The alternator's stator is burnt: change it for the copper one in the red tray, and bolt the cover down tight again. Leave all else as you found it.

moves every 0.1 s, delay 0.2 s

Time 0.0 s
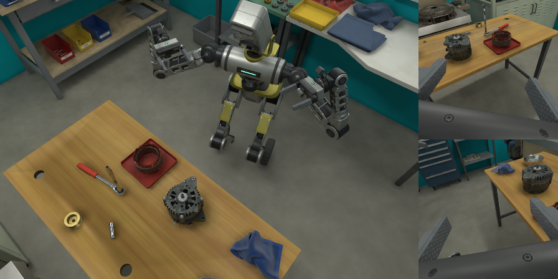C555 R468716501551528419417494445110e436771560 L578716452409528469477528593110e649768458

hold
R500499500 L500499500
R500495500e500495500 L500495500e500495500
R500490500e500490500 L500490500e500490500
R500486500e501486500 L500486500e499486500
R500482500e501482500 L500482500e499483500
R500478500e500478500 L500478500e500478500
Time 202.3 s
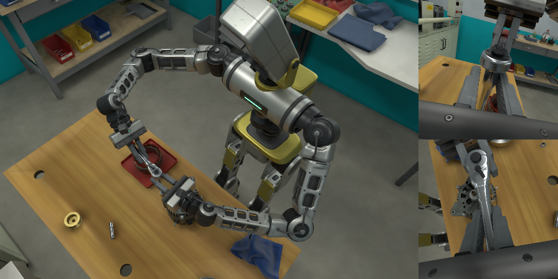C555 R447714381543575451425500434013e438686478 L456718369420500561561499580023e571727331

R505498503 L472500514
R503498500502497499500 L483500510
R501498496502499499500 L495499505
R500499496501500500500
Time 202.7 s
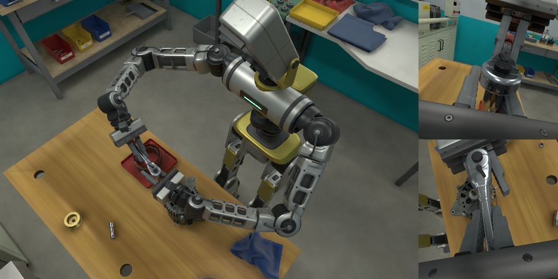C555 R446714382543575449424499435013e439686480 L446718376421500561561500579024e561727335

hold
hold
hold
R496499495500503499500e499496498 L502499503
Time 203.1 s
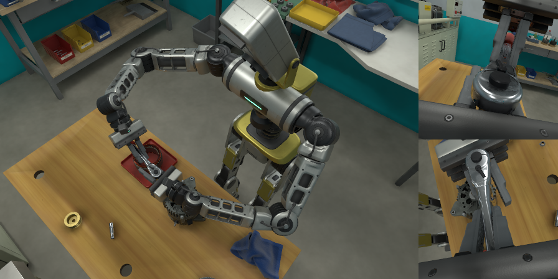C555 R446714381543576451425500434013e438686477 L445718377420500560560500580023e560727335

R493499491500506499500 L506499504
R493500491 L515500497
R493500493498505501500 L525501491
R493500494498505501500 L530502486
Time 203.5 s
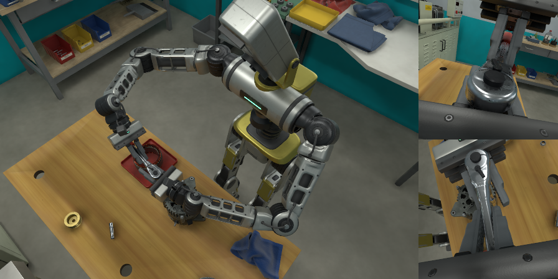C555 R446714380544576452425502434013e438685476 L445717377420500560560500580024e561727335

R493500496498504500500 L528502485
R499500504498498500500 L515501488
R505501513499493500500 L501499493
R507500512500492500500 L486499502
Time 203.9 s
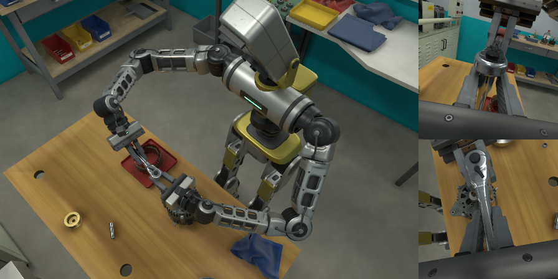C555 R446714380545575453427501432013e438685474 L456718369420500560560500580023e570727331

R505500507501493499500 L476499510
R506500504502492500500 L470501513
R505499501 L471501514
R500499493502497500500 L484499513
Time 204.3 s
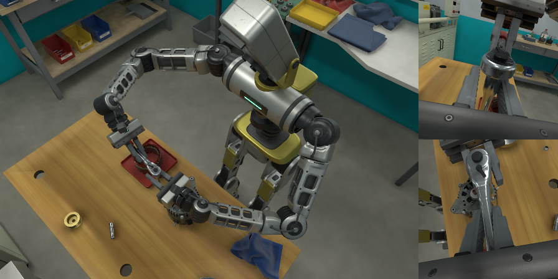C555 R445714382546574452429499430013e438686477 L451718373421500562562500579024e567727332

R493500485502502499500 L500498508
R492499486 L515499499
R493499491499503500500 L524500491
R493500494498505500500 L530501487
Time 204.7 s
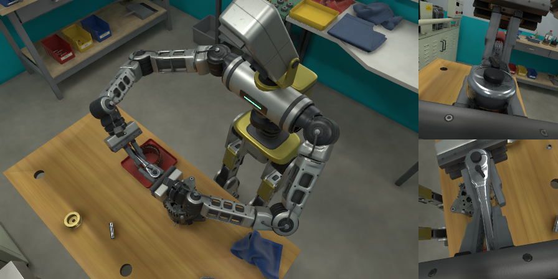C555 R445714379549576456432501427013e437686472 L446717377420500560560500580024e561727335

R494500496498504500500 L529502486
R500500504499498500500 L516501488
R506500512499493500500 L501499492
R507500512499492500500 L485499502
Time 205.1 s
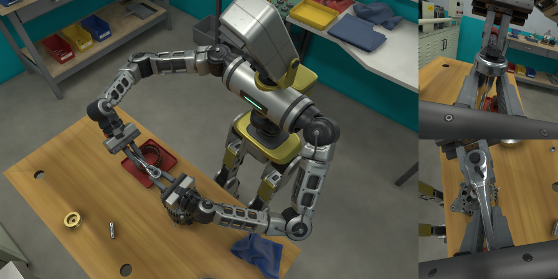C555 R444714378550576458435501424013e437686469 L456717369420500560560499580023e570727331

R505500507501493499500 L476499511
R506499504502492499500 L470500513
R505499501 L472501514
R499499493502497500500 L484499511
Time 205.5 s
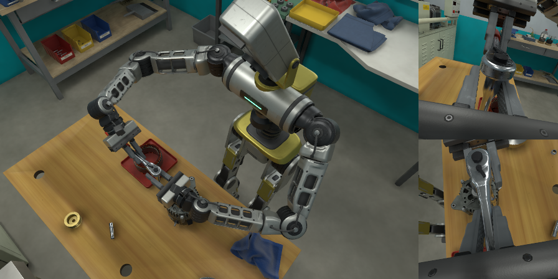C555 R444714380551575457437499422013e438686472 L451717373421500562562500579024e567727332

R493499486502502500500 L500498508
R491499487 L515499499
R493500491499503501500 L524500490
R493500494498505500500 L529501487
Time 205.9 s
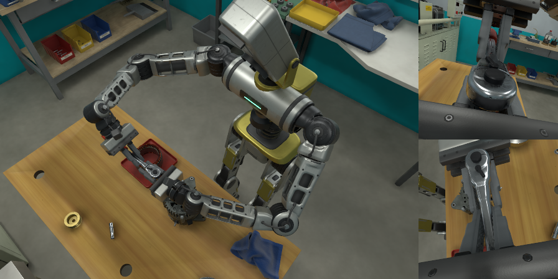C555 R443714378553576462440502420013e437686467 L446717377420500560560500580024e561727335

R494500496498504500500 L528502486
R500500504498498501500 L515500488
R507499511499493501500 L500499493
R507500511500492500500 L485499502
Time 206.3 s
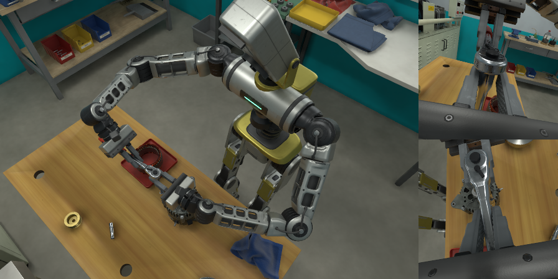C555 R443714377555575463443501418013e437686464 L456717369420500560560500580023e570727331

R506500507501492499500 L476500510
R506500504 L471501513
R505500501502492499500 L473501512
R498500494502497499500 L486500510e487495502
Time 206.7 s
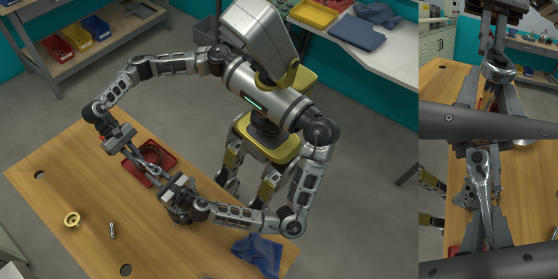C555 R443714379555575463445499416013e437686466 L450717374421500562562500579024e566727333

R491500487501502499500 L501499506
R491499487 L515499497
R493499491 L524501490
R494499494499504501500 L529502487
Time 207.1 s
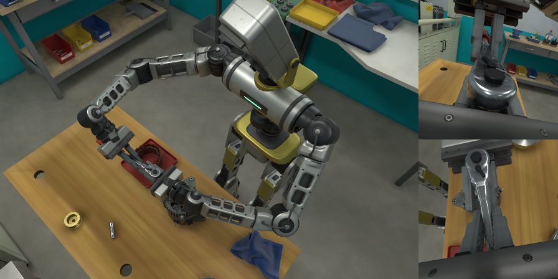C555 R442714377557575466447501415013e437686461 L446717377420500560560500580024e561726334

R495499496499503501500 L528502487
R502499504498498501500 L515500490
R508499511498493501500 L500499494
R508499511500492500500 L485499502
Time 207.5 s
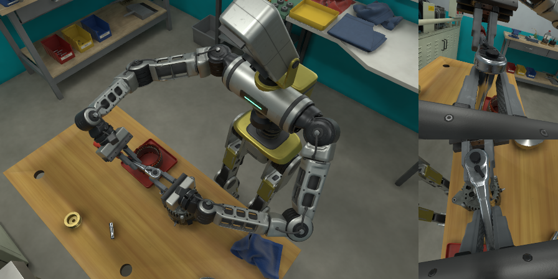C555 R442714375558575469452502413013e437686458 L456717369420500560560499580023e571726330

R506500506501492499500 L475500509
R506500503 L471501512
R505500502502492499500 L472501512
R502500499502494499500 L483501507
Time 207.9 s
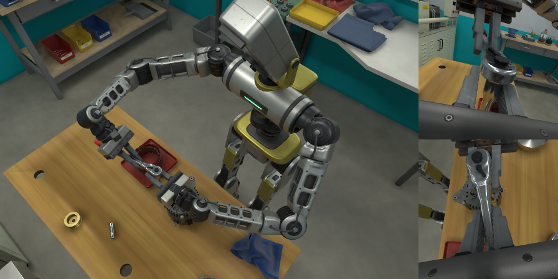C555 R443714377558575469454498411013e437686460 L450717374422500562562500578024e566726332

R499499495501496499500 L495500502
R498499496 L501500499
hold
R500499500500501500500 L500500501
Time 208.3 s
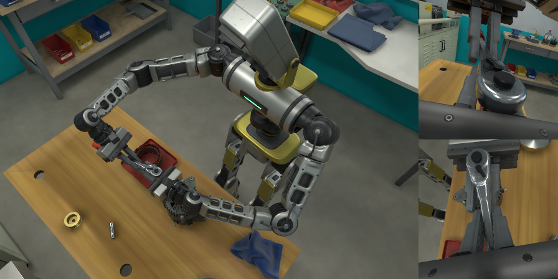C555 R442714376560575472458500409013e437686457 L445717377420500560560500580023e560726334

R500499500
hold
R500498499 L501499500
R501493499500501500500 L501493499
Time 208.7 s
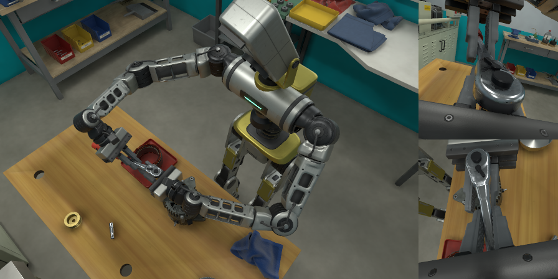C555 R442714375560575472457500409013e438685456 L445717377420500560560500580023e560726334

R503487499500503500500 L503488497
R509489498500507500500 L507490494
R515494496499512500500 L511496490
R518498496500516499500e499500523 L516499485
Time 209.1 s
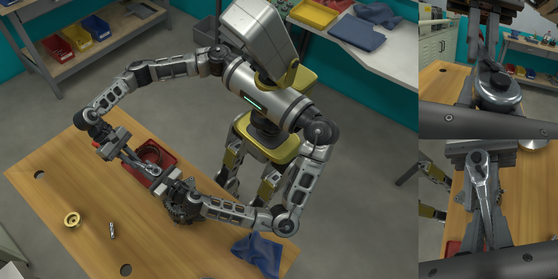C555 R443711375559576471454501411013e437685456 L446714376420500560560500580023e560724333

R520498495500517499500 L519500483
R521498495500517500500 L520500482
R521499495500517500500 L519500482
R520499496500518499500 L518500483
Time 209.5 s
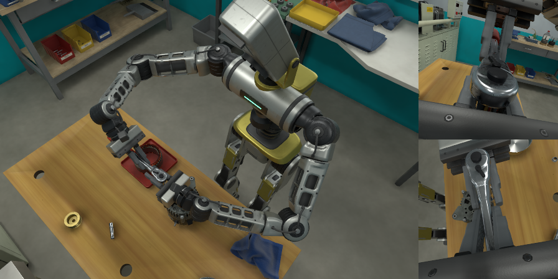C555 R450710373551575459437500423013e437685465 L452714371420500560560500580023e567724330

R520499496500518499500 L517500484
R519498496500517499500 L517500485
R520498496500517499500 L517500485
R520498496500517500500 L516500486
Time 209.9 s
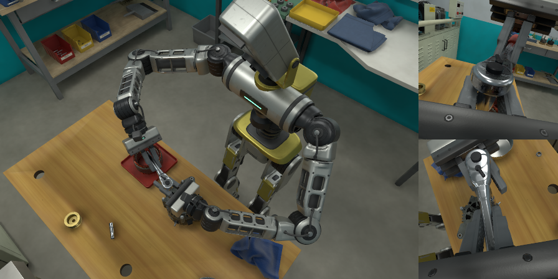C555 R459711371537576446418500443013e437684471 L460714363420500560560500580023e575724328

R519498497500518500500 L516500487
R519499497500517499500 L515500488
R519499497500517499500 L515501489
R516499497500514499500e499494488 L513500490
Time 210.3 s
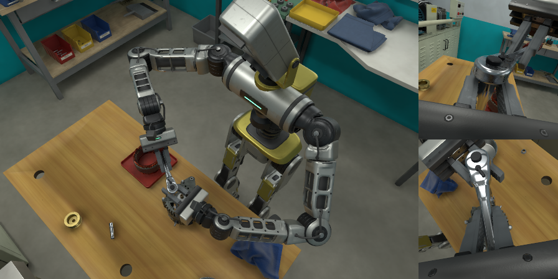C555 R468710369519576437405499470013e437682472 L468714356420500560560500580023e582724326

R513499498500511499500 L512501492
R507504499500506499500 L509505494
R503507500500502499500 L507509496
R500506501 L504507497
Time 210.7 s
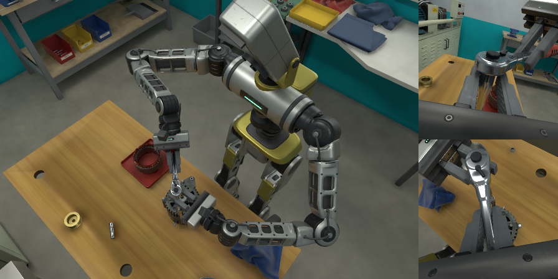C555 R475711368507576435401500489013e437680467 L474714352420500560560500580023e588724326

R500501501500501500500
hold
hold
R499500500 L499501500
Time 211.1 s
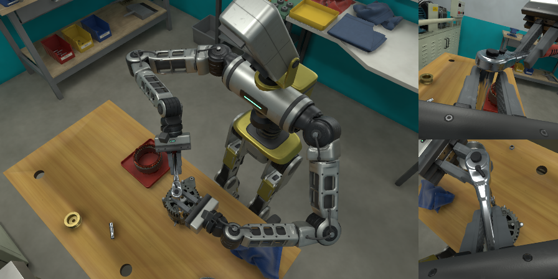C555 R475713368507576435400501490013e437681466 L475716351420500560560500580023e590725327

R498501500 L498502499
R498501500 L499502500
R499500500 L500502500
R500500501 L500502501
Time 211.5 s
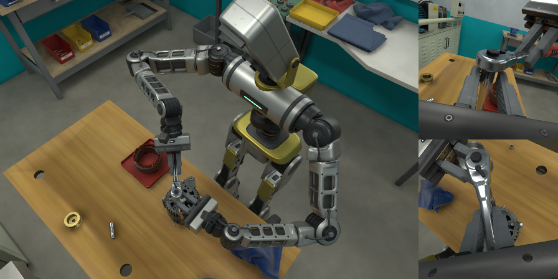C555 R474714368507576435401501490013e437682466 L475717351420500560560500580023e590725327

R500501502 L500502501
hold
hold
hold
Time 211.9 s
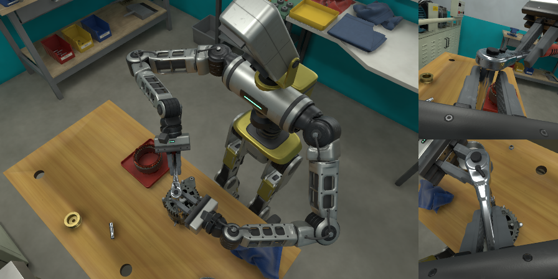C555 R474714368507575435401501490013e437682467 L475718351420500560560500580023e590725327

R501500501 L501500501
R502500502 L501500502
R502500503 L502500503
R502500503
R499500501501500500500 L499500500
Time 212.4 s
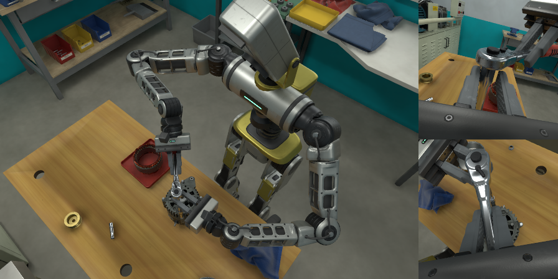C555 R475714368507575434400500490013e437682467 L475718352420500560560500580023e590725328

R497500498 L496500498
R495500497 L495500497
R496499498 L497500497
R500500499 L501500498
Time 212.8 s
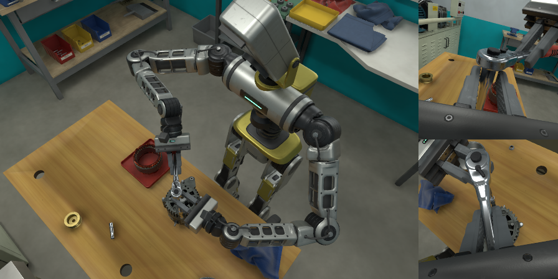C555 R474714368507575434401501490013e437682468 L474718352420500560560500580023e589725328

R503500499 L504500499
R505500500 L506500500
R504500500 L505500500
R501500500 L500500501
